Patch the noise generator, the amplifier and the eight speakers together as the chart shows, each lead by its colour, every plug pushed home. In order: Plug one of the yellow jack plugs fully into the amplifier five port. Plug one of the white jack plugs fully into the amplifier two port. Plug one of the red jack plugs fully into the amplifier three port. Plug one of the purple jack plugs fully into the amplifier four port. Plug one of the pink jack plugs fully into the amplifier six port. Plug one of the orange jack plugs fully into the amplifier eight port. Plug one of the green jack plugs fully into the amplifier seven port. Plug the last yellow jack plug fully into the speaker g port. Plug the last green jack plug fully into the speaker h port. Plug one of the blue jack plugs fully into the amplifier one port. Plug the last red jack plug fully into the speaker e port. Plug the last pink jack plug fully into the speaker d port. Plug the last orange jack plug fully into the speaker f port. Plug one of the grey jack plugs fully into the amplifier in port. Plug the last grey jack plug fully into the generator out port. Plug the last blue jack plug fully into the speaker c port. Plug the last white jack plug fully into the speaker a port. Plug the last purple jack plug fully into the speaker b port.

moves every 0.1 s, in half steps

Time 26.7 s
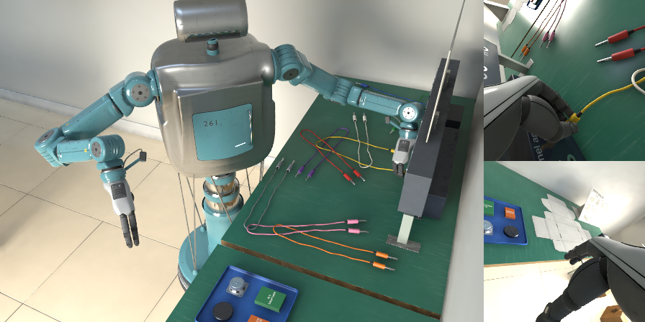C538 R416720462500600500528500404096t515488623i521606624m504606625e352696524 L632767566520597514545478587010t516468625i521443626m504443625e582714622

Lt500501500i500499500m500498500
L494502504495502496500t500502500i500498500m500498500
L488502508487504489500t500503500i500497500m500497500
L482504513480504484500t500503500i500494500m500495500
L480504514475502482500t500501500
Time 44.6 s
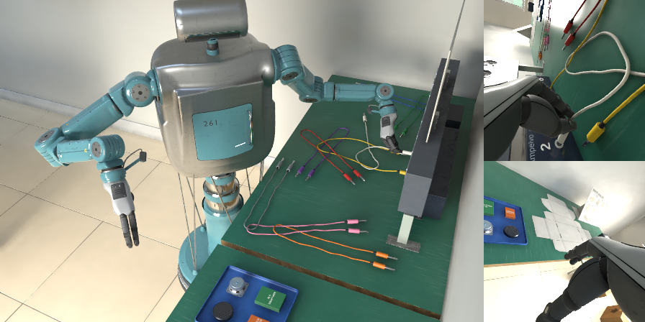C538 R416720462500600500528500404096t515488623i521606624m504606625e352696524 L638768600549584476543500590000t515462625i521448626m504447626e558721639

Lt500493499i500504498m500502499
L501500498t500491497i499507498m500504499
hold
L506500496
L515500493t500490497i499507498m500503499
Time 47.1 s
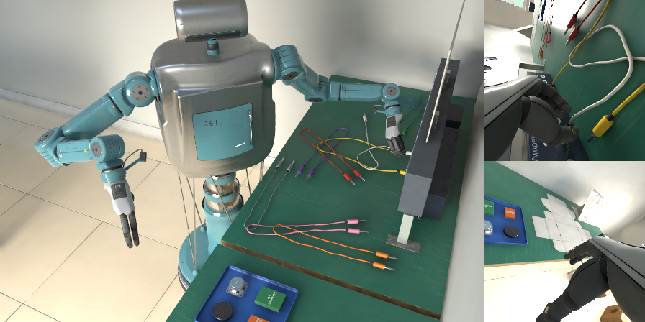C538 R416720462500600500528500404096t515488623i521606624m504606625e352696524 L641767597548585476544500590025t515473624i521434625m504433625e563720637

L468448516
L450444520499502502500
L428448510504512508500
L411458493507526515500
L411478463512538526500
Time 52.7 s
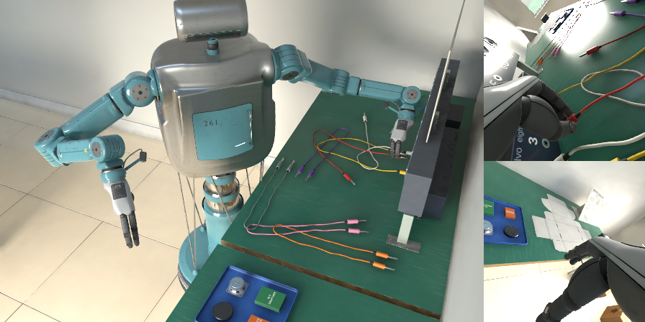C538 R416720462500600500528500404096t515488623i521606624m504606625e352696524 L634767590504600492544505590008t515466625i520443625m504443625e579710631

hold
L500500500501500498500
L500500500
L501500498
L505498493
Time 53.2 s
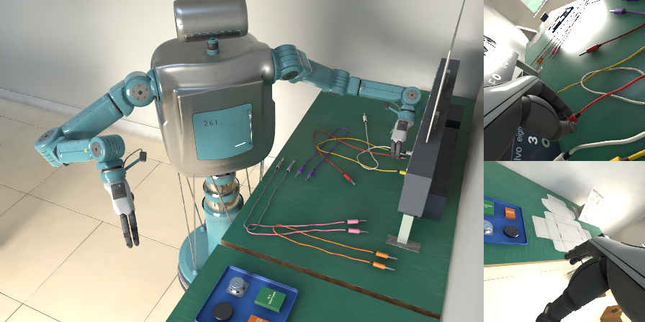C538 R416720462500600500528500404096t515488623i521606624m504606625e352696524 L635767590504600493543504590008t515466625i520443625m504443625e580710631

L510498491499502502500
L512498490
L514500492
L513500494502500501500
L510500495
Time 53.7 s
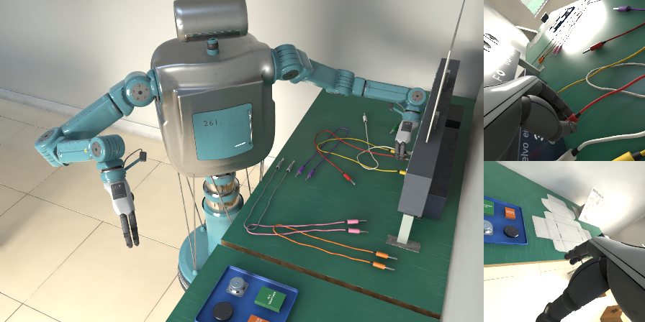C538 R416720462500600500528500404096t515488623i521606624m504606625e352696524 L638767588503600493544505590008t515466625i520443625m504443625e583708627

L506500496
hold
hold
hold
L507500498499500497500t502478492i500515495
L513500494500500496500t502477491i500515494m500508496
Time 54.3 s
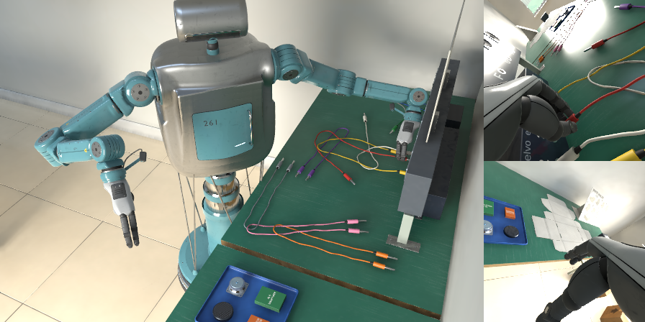C538 R416720462500600500528500404096t515488623i521606624m504606625e352696524 L639767587504600493544504590008t515466625i521443626m504443625e584708626

L514500490503500491500
L510500491511500487500
L505500491523500485500e496490518
L504500489530500483500e499484519
L504500489530500481500
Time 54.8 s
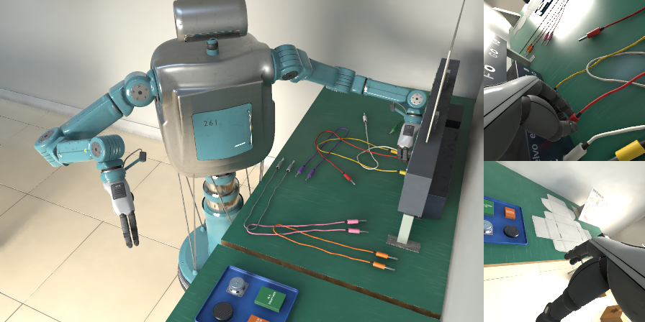C538 R416720462500600500528500404096t515488623i521606624m504606625e352696524 L641767586516598510544484588008t516466625i522444626m504443625e584706629

L502502490528500483500
L500500494517500489500
hold
hold
Lt501482494i498511496m500505498
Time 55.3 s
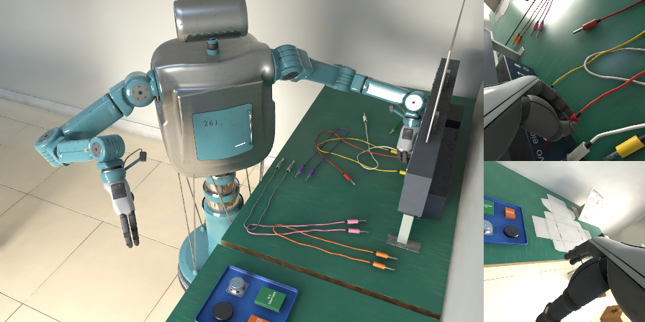C538 R416720462500600500528500404096t515488623i521606624m504606625e352696524 L641767585522596520542472586007t516466625i522444626m504444625e584705630

L500500500502500501500t500494499i499504499m500502500
Lt500501500i500499500m500499500
L500500500498500499500t500501500i501499500
L494502504491502495500t500501499i501498499m500498499
L488502508485504490500t500502500i500498500m500497500
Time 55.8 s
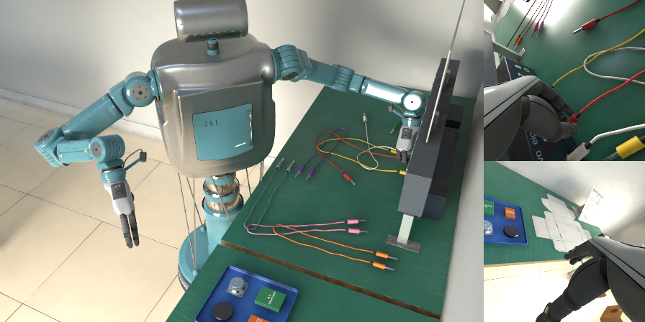C538 R416720462500600500528500404096t515488623i521606624m504606625e352696524 L640767586524596517543474587012t516468625i522441625m504442625e583705631

L483504511478506485500t500504500i500494500m500495500
L482504513472506483500t500503500i499495500
L480504514470506483500t500501500i499497500
L479504516471504481500t500499500
L479504516471502481500
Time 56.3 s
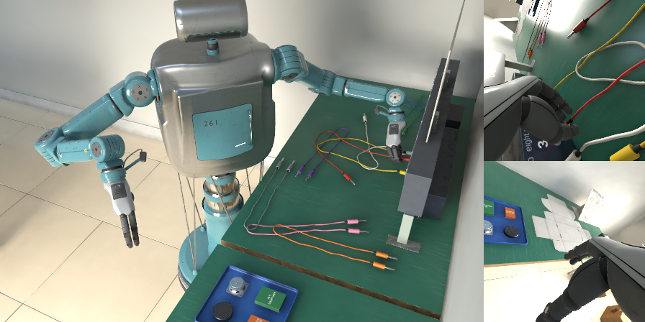C538 R416720462500600500528500404096t515488623i521606624m504606625e352696524 L636768588539592492544489589019t515471625i521436626m504437625e568713639

L480504514471502481500
L483504511474502484500
L488504508480500486500
L493502506
hold
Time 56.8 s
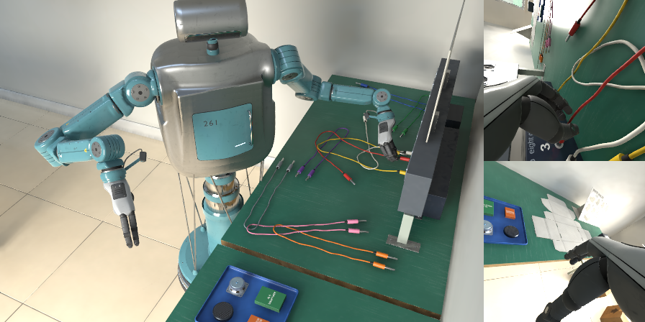C538 R416720462500600500528500404096t515488623i521606624m504606625e352696524 L633768590549584476543500590019t516470625i521436626m504437625e556720641

L500500500500500500500
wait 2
Lt500493500i500506500m500504501
hold
Lt500493499i500506499m500505500
Lt500494499i500507499m500506499
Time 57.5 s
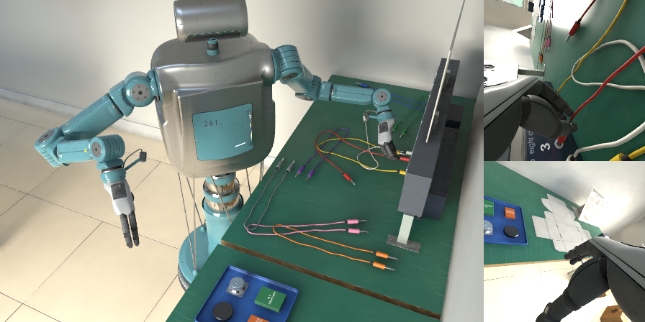C538 R416720462500600500528500404096t515488623i521606624m504606625e352696524 L633768590549584476543500590008t516464625i521442626m504441626e556720641

Lt500494500m500506500
Li500504500m500505500
Lt500495500i500505500m500505500
Lt500493499m500501499
Li500507499
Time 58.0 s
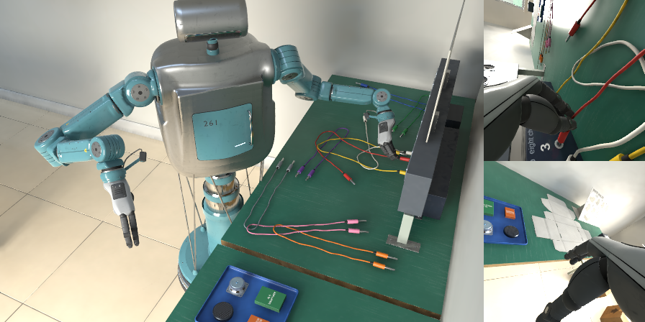C538 R416720462500600500528500404096t515488623i521606624m504606625e352696524 L633768590549584476543500590000t516461626i522447626m504447626e556720641

Lt500489496i499507497m501504498
L508500496
L516500491
L524500488
L531500486i499507498
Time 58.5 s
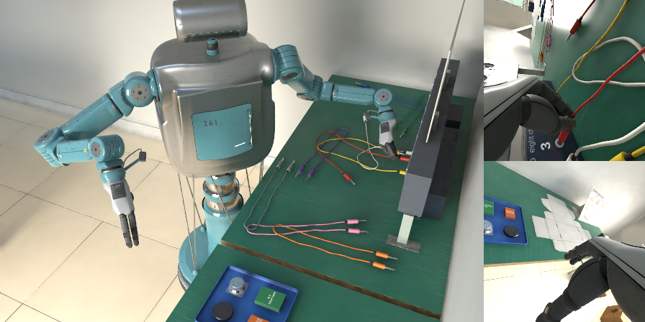C538 R416720462500600500528500404096t515488623i521606624m504606625e352696524 L634768589549584476544500590000t516459625i521447626m505449625e558720640

L536500484
L543500482
L536502484
hold
hold
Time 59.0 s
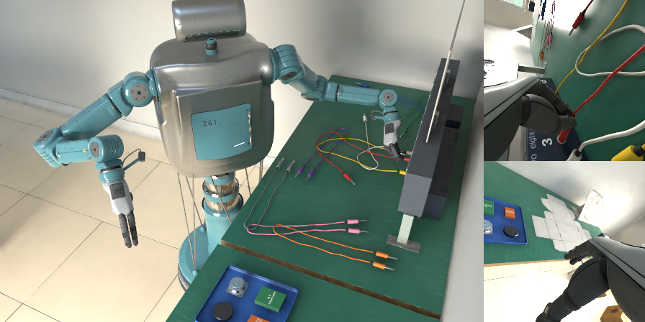C538 R416720462500600500528500404096t515488623i521606624m504606625e352696524 L637768588547585477544500590000t518458625i521447626m505449623e562719638

Lt498490497i499508497m499502501
hold
L527502491t499489497
L517502496499498497500t498495498i500503498m500498501
L504500500500500500500t498507499i500494499m500490501
L502500501t498514500i500486500m500485501
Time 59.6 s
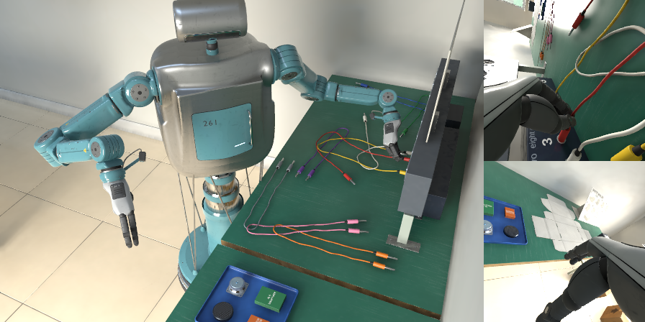C538 R416720462500600500528500404096t515488623i521606624m504606625e352696524 L637768588547585477544500590000t518457624i521445626m505447624e561719639

Lt497517500i500487499m500485501
Lt497514500
Lt499505500i500498500m500497501
L500502500
L498498499t500498500
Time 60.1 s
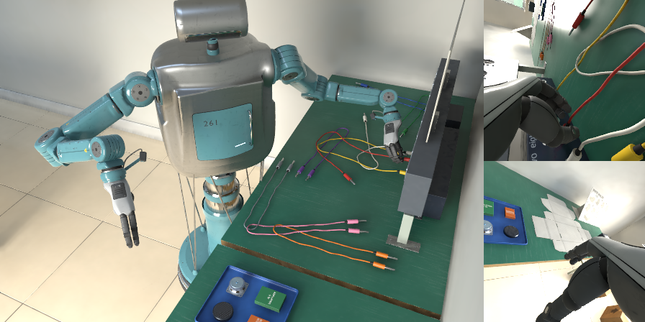C538 R416720462500600500528500404096t515488623i521606624m504606625e352696524 L637768588547585476544500590026t515474624i521433625m504433626e561719639

L492480504
L484462509t500499500
L468450516
L452444521500502500500
L428446522500514504500
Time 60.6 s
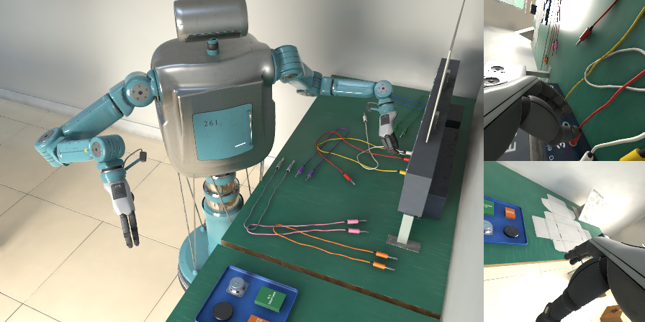C538 R416720462500600500528500404096t515488623i521606624m504606625e352696524 L631758591547585477545500590025t515473624i521434626m504433626e555717645

L410454518502528507500
L407474504507544511500
L410494490510556514500
L415504481512562515500
L416506479512562515500
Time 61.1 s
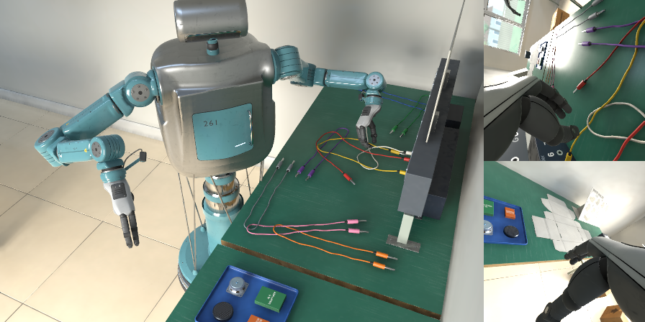C538 R416720462500600500528500404096t515488623i521606624m504606625e352696524 L607753591528590467576500566024t515473624i521434626m504433626e552711651

L416504479514562514500
L416504479515562512500e539474499
L417504478516562508500
L415504477517562506500
L415504477518562504500
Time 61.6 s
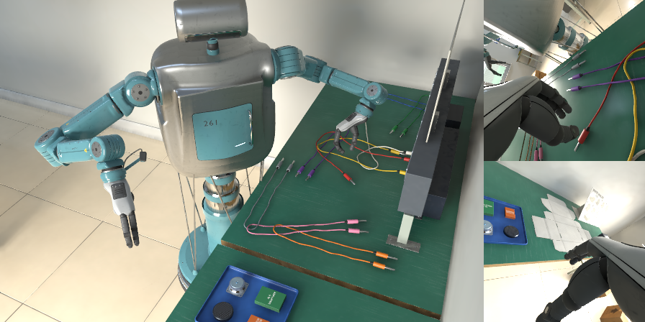C538 R416720462500600500528500404096t515488623i521606624m504606625e352696524 L584754585503596473599502515024t515473624i521434626m504433626e561705650

L415504477518562504500
L415504477518562503500
L415504475520560499500
L415508475518558498500
L422518480514552497500
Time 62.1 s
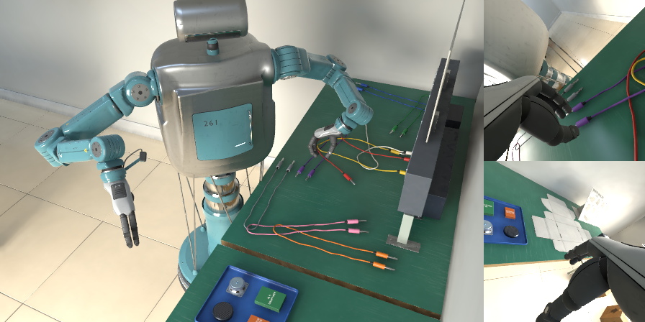C538 R416720462500600500528500404096t515488623i521606624m504606625e352696524 L561756580492599492592504461024t515473624i521434626m504433626e578702639

L451534488508536496500
L477544494503516499500
L493532497
L498512499499500502500
L500502500500500500500
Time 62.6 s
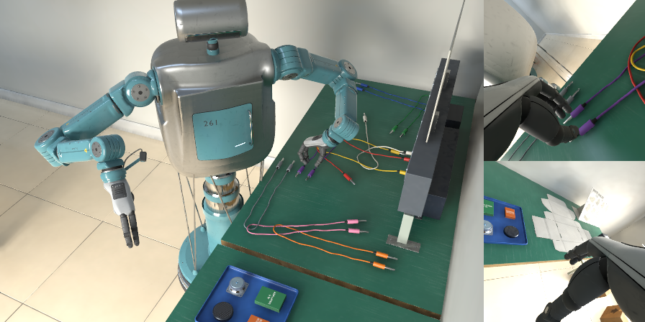C538 R416720462500600500528500404096t515488623i521606624m504606625e352696524 L554763579493600497584505446024t515473624i521434626m504433626e584703631

hold
hold
L504516501
L505532504
L504540506
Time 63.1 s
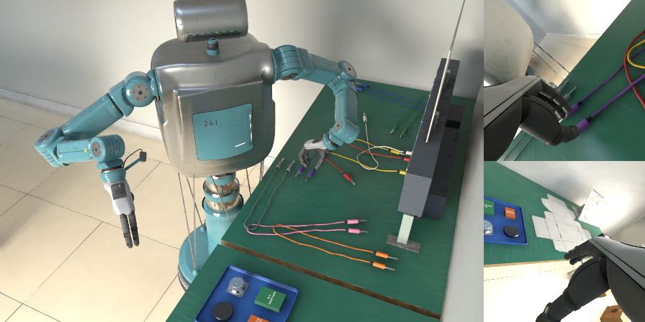C538 R416720462500600500528500404096t515488623i521606624m504606625e352696524 L554767579493600497584504447024t515473624i521434626m504433626e584704631

L504540506
L503532503500502500500
L502524501
L502518501
L500516500
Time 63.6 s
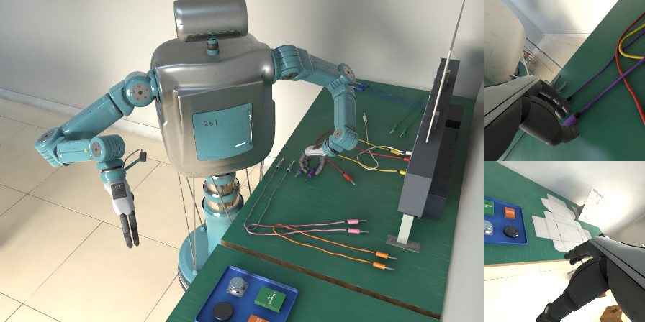C538 R416720462500600500528500404096t515488623i521606624m504606625e352696524 L555774580493600497584505446024t515473624i521434626m504433626e583706631

L500510500
hold
hold
Lt500496501i500506500m500506500
Lt500496501
Lt500496500i500506500m500506500
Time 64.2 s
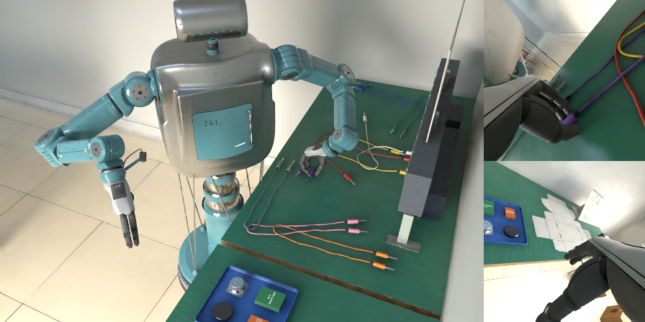C538 R416720462500600500528500404096t515488623i521606624m504606625e352696524 L555775580494600497584504446018t515471625i521439626m504438626e583706630

Lt500493499i500506499m500506499
Lt500492499i500506499m500506499
Li500506500m500506500
Lt500498499i500499500m500502500
Lt500491497i500503498m500501499
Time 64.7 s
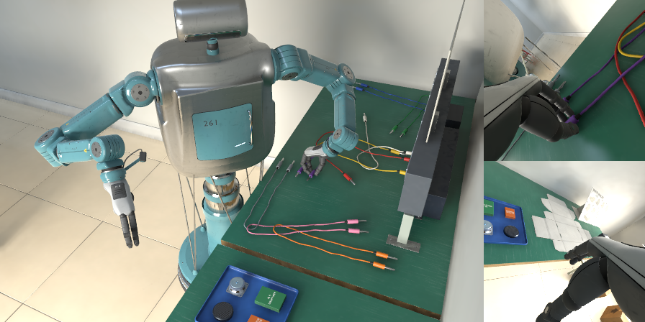C538 R416720462500600500528500404096t515488623i521606624m504606625e352696524 L555775580494600497584504446011t515469625i521443626m504444626e583706630

Lt501484495i499507496m500503497
Lt502479493i499511496m500505497
L497494501
L497476501
L500450500t502482494
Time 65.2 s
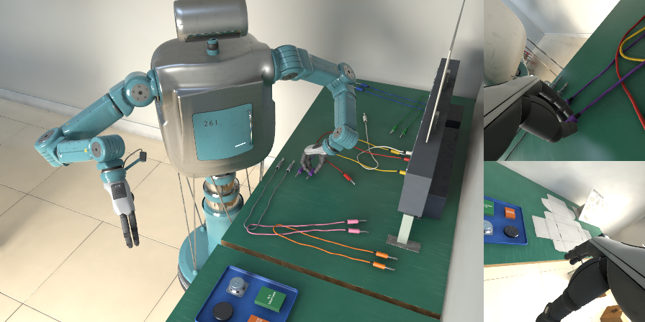C538 R416720462500600500528500404096t515488623i521606624m504606625e352696524 L555771580493600497584504446008t515466624i521444625m504443625e583705631

L502428501m500506497
L518430503499486502500
L547446505499464502500
L572468508500444500500
L584486510500436500500
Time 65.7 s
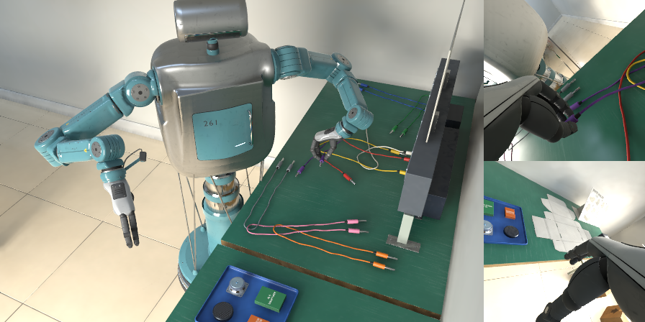C538 R416720462500600500528500404096t515488623i521606624m504606625e352696524 L566758581494600495596505472008t515466624i521444625m504443625e580699639

L588496509500434500500
L588500509500434500500
L586500509500434500500
L586500509501436498500
L586500509501436498500
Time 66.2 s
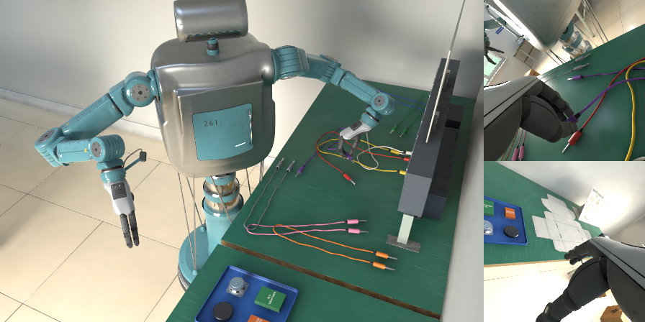C538 R416720462500600500528500404096t515488623i521606624m504606625e352696524 L589757583497600492595505530008t515466624i521444625m504443625e572702645

L587500507501434498500
L585500508501434498500
L585500508501436498500
L587502507501438498500
L588508503500440500500
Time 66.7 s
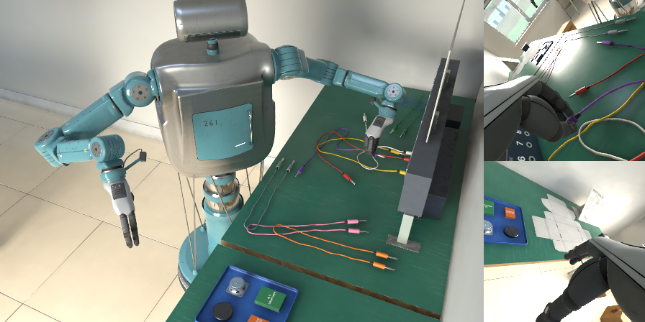C538 R416720462500600500528500404096t515488623i521606624m504606625e352696524 L612758585502600492562505578008t515466624i521444625m504443625e571705644

L585518495501450498500
L575532487501466498500
L565538481501482498500
L550540480
L533530485
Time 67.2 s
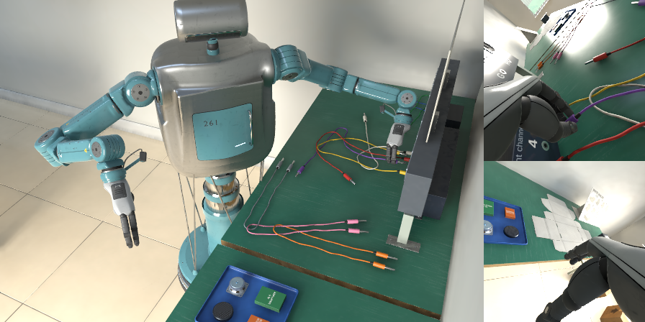C538 R416720462500600500528500404096t515488623i521606624m504606625e352696524 L628765582503600493544505590008t515466624i521444625m504443625e578708635

L515514493i499512495
hold
hold
L505498493
L509496488500502500500
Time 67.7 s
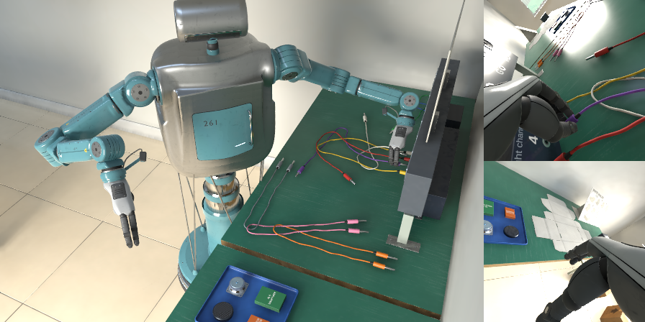C538 R416720462500600500528500404096t515488623i521606624m504606625e352696524 L630767580504600493544504590008t515466624i520444625m504443625e580708632

L510496489501504503500
L511498493
L511500493
L510500495
hold
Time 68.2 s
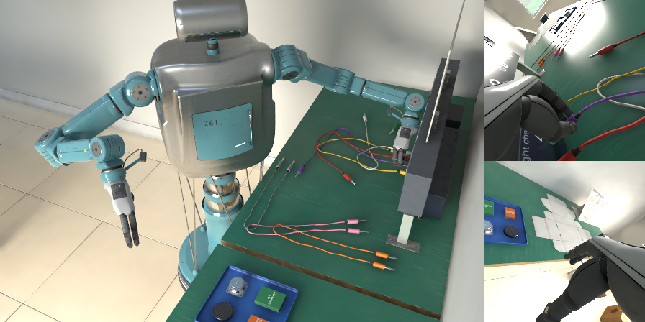C538 R416720462500600500528500404096t515488623i521606624m504606625e352696524 L633767578503600494545505589008t515466624i520444625m504443625e583707629

hold
L501500498
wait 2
Lt501483494
Lt501481493i500513494
L508500496499500497500t501480493m501507497
L513500494498500495500t502479492i499514494
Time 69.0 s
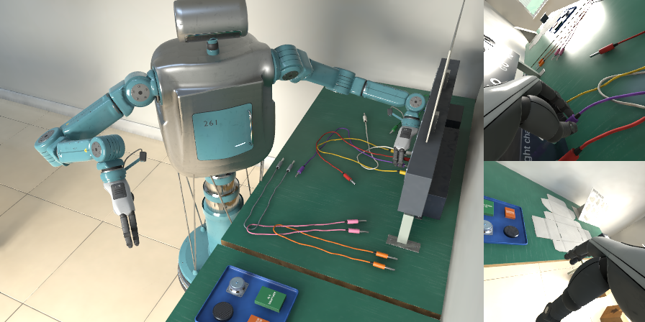C538 R416720462500600500528500404096t515488623i521606624m504606625e352696524 L634767578503600493545504589008t515467624i521444625m504444625e584707628

L512500492503500491500
L507500492511500487500
L505500491523500485500e507480511
L503500491530500483500e511472510
L499502491532500482500
